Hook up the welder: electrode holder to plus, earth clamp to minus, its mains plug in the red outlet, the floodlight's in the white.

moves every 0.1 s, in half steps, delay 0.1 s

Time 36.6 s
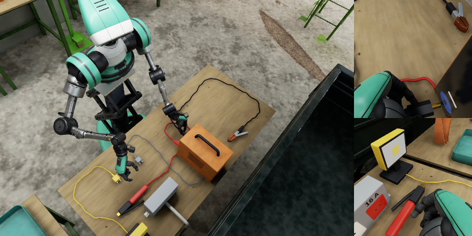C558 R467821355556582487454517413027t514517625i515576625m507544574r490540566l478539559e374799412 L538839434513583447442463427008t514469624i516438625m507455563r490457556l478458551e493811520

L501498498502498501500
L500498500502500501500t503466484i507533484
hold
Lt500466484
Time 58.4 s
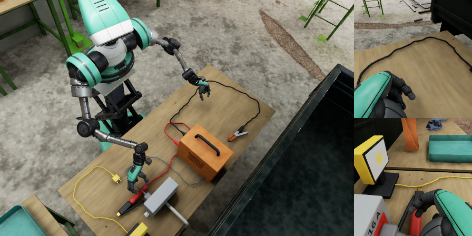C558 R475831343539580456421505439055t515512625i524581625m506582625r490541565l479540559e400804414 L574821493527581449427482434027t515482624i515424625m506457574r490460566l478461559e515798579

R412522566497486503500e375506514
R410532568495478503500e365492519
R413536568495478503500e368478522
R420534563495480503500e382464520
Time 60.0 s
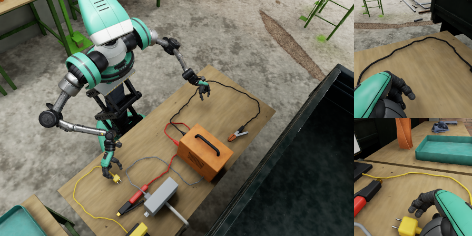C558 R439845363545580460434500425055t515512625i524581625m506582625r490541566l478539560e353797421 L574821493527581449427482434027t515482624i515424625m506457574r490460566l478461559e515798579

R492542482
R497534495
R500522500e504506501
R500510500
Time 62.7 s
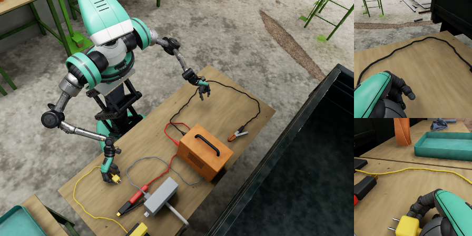C558 R438853359544580459433499426031t515523624i523569625m506569625r490540563l479539557e354799423 L574821493527581449427482434027t515482624i515424625m506457574r490460566l478461559e515798579

Rm499480492
Rr500500497
Rr500501497l500500498
R500490500
R500470500r500501497l500500498
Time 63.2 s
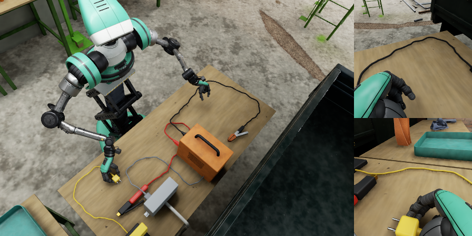C558 R438853359545580459433499426031t515523624i524568625m507569625r490541560l479540554e354799423 L574821493527581449427482434027t515482624i515424625m506457574r490460566l478461559e515798579

R500442500t503535487i498481494m499482493l500501498
R502420501t502527492i498485496m499485495r500501498e490468481
R516414503t503531490i498483495m499484494e504476477
R539428507t504535487i497482494m498482492r500501499l500501499e530502481
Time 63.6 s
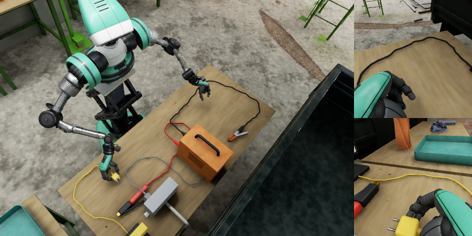C558 R438843360545580459433500426031t515523624i524568625m507569625r490542557l478541552e353795420 L574821493527581449427482434027t515482624i515424625m506457574r490460566l478461559e515798579

R565454511500502500500t505539484i497480493m498480491r499501499e560534485
R589480513e590554490
R605494516500502500500t505539485e609558496
R611496518500502500500e615548501
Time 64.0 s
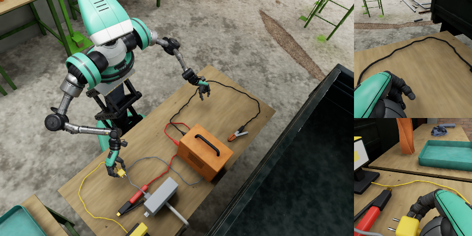C558 R450833362544580459432500427031t515523624i523568625m506568625r490543556l478542551e364801417 L574821493527581449427482434027t515482624i515424625m506457574r490460566l478461559e515798579

R609498520498502499500e615536504
R608502519498502499500e614526508
R601510508500502500500e607516510
R593522490500502500500e596504511
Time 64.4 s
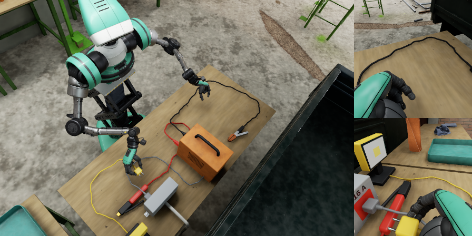C558 R473833365543580458430499428031t515523624i523568625m505568625r489543556l478542551e388809418 L574821493527581449427482434027t515482624i515424625m506457574r490460566l478461559e515798579

R577536474e579498510
R561544465e562494508
R543540465
R526530472t503539485m500481492
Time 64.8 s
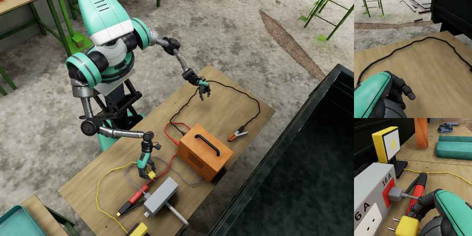C558 R490839361542580457430499429031t515522624i523568625m505568625r489543556l478542551e406809420 L574822493527581449427482434027t515482624i515424625m506457574r490460566l478461559e515798579

R513518485
R502508494
hold
hold
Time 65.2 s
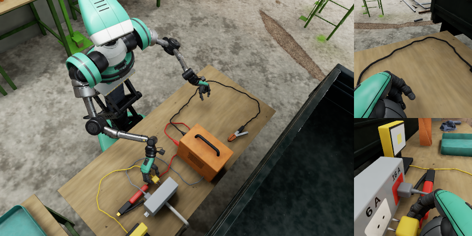C558 R495843357542580457430499429031t514523624i523568625m506568625r489543556l478542551e411808420 L574821493527581449427482434027t515482624i515424625m506457574r490460566l478461559e515798579

hold
hold
R508500494
R515498489500498500500
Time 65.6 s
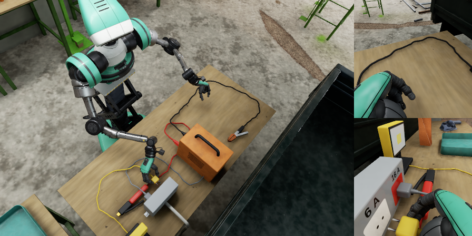C558 R494844357543580457430499429031t514523624i523568625m506568625r489543556l478542551e411808420 L574821493527581449427482434027t515482624i515424625m506457574r490460566l478461559e515798579

R516496490
R511498493
R505500497
R501498498
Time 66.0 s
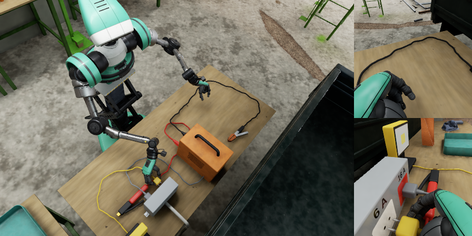C558 R497844354543580458430499428031t514523624i523568625m506568625r489543556l478542551e414807420 L574821493527581449427482434027t515482624i515424625m506457574r490460566l478461559e515798579

hold
hold
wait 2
R504498498
R507498495
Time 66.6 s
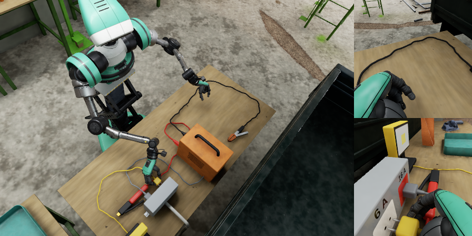C558 R497843354543580457430499428031t514523624i523568625m506568625r489543556l478542551e414807420 L574821493527581449427482434027t515482624i515424625m506457574r490460566l478461559e515798579

R508500494
R508500494
R507500495
R504500495
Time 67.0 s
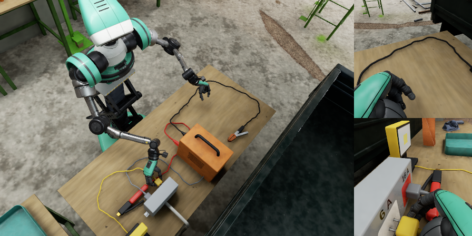C558 R499843353543580457431499428031t514523624i523568625m506568625r489543556l478542551e416806420 L574821493527581449427482434027t515482624i515424625m506457574r490460566l478461559e515798579

hold
hold
hold
R504500498
R508500497500502500500
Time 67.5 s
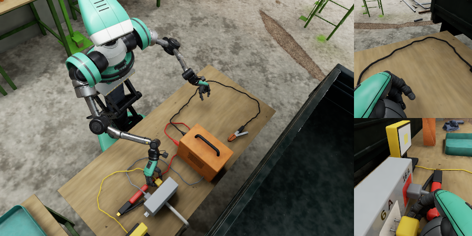C558 R499843353543580458430499428031t514523624i523568625m506568625r489543556l478542551e417805420 L574821493527581449427482434027t515482624i515424625m506457574r490460566l478461559e515798579

R511500496500504500500t506539485
R514500493500504500500
R515502495
R515502495500502500500
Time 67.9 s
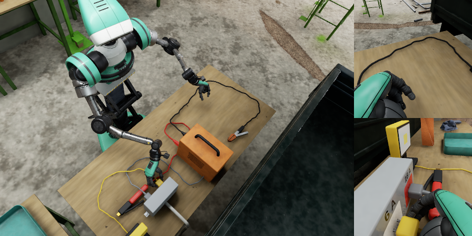C558 R501843352542580456429499430031t514523624i523568625m506568625r489543556l478542551e419804421 L574821493527581449427482434027t515482624i515424625m506457574r490460566l478461559e515798579

R516502493500504500500
R521502491500504500500
R523504491500504500500
R525504490
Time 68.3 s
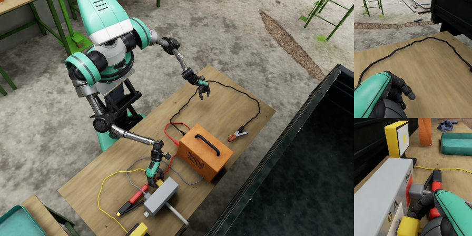C558 R501843351540580455427499432031t512523624i522568625m506569625r489543556l478542551e423803422 L574821493527581448427482434027t515482624i515424625m506457574r490460566l478461559e515798579

R528506489498502499500
R526506491498502499500
hold
hold
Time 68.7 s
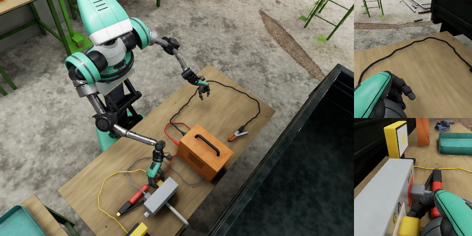C558 R503843350539580454424499435030t510525623i522569625m506571625r489543556l478542551e426801422 L573821493527581448427482434027t515482624i515424625m506457574r490460566l478461559e515798579

R508502497
R497500500
R495498503
R495498506
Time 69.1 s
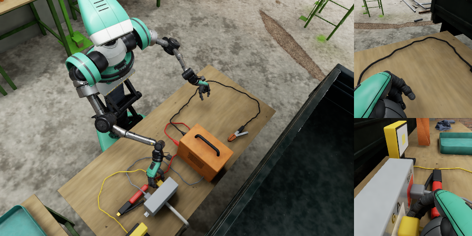C558 R502843350540580454425499434031t511525623i523569625m506571625r489543556l478542551e425802422 L574821493527581449427482434027t515482624i515424625m506457574r490460566l478461559e515798579

Rt507537485
hold
hold
hold
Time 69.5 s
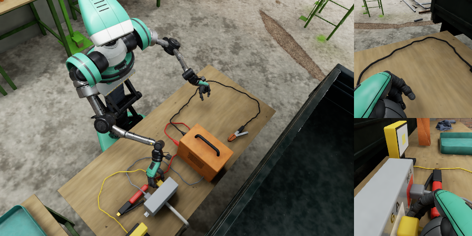C558 R502843351540580454425499433031t512524623i523569625m507571625r489543556l478542551e423803422 L574821493527581449427482434027t515482624i515424625m506457574r490460566l478461559e515798579

R497498503t503520495i499489498m499489497
R499498502t500501500i500500501m500499500
Rt500499500i500501500m500501500
Rt500499500i500502500m500501500
R500500500t500499499i500502499m500502499
Rt500498499i500502499m500502499
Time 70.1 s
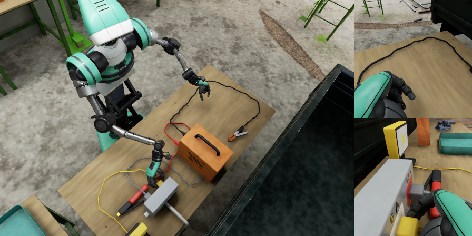C558 R502843351540579454425499434035t512522624i523571626m507572626r489543556l478542551e424803422 L574821493527581449427482434027t515482624i515424625m506457574r490460566l478461559e515798579

Rt502492500i500508500m500508500r500500503l500499503
Rt502488501i500511500m500510500r500499504
R495490506t503491501i500509500r500498507l501498506
R487476512503500500500l501499503
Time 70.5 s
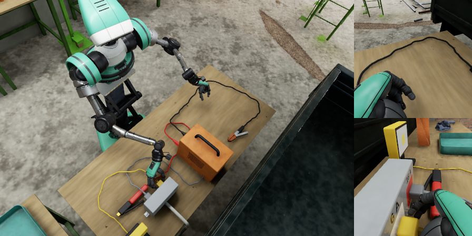C558 R502843351540580454425499434045t513517623i524576625m507577626r489542557l478541552e424803422 L574821493527581449427482434027t515482624i515424625m506457574r490460566l478461559e515798579

R476460519504498498500r500500504e463508484
R464450527505498497500r500500502l500500502e449510483
R451452539505498497500r500500502e441516486
R440456549505498497500t500501500
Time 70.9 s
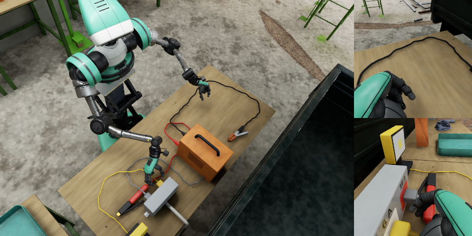C558 R498836355541580456426502433058t515510624i524583625m507583625r490541564l478540556e417804420 L574821493527581449427482434027t515482624i515424625m506457574r490460566l478461559e515798579

R433466556506498500500r500500502l501500502
R431472559507498498500
R438478554m499499500
R444482547504498498500e445508500
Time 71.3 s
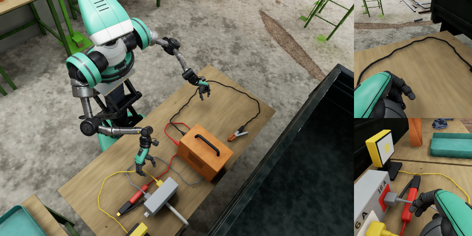C558 R485828366543581460427506432058t515511624i524583625m507583625r490541566l479539559e402809419 L574821493527581449427482434027t515482624i515424625m506457574r490460566l478461559e515798579

R457488535e460502497
R472492523503500500500
R487496512
R495498503
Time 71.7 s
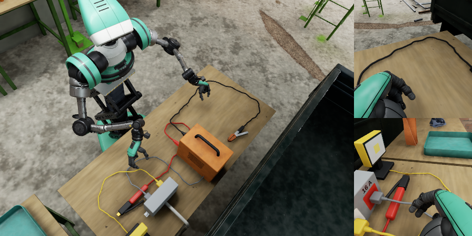C558 R476825374545581462428508432057t515511624i524583625m506583625r490541566l479539559e393810419 L574821493527581449427482434027t515482624i515424625m506457574r490460566l478461559e515798579

R497500500502500501500
R500500500
hold
hold
